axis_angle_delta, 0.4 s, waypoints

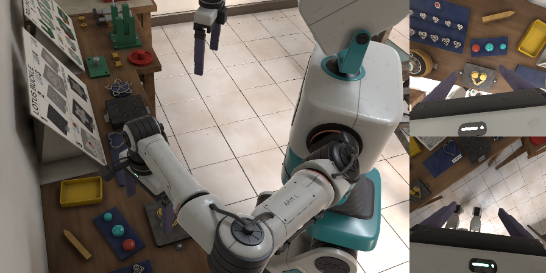R 429 -98 270, 0 0 -100, 0 -100 0, 128. L 419 342 110, 0 0 -100, 90 -44 0, 128. Base. Camera 162 808 897, 19 -68 -71, -94 -32 6

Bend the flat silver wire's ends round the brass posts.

done
